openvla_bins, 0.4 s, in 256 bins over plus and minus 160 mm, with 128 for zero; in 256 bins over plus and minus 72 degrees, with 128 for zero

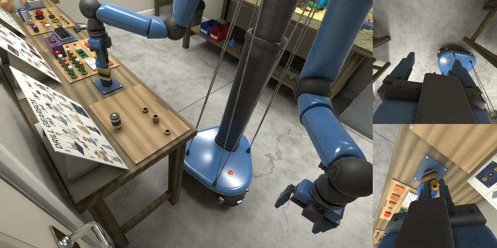R -366 -277 916, -7 66 75, -8 74 -66, 23. L 303 247 560, -7 66 75, -79 -50 36, 94. Base. Camera 1484, 7 -66 -75

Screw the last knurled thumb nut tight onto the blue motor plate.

128 128 128 124 165 170 29 128 128 128 128 128 128 255 128 128 128
